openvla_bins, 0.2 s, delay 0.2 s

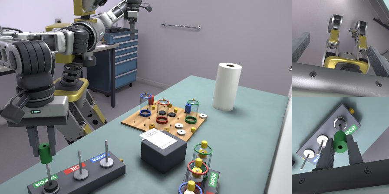R -225 117 524, -4 92 39, -98 3 -17, 24. L -70 -326 1231, -5 92 39, 0 39 -92, 110. Base. Camera 476, 5 -92 -39

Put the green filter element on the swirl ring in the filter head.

128 131 129 128 128 128 36 128 128 128 128 128 128 255 128 128 128
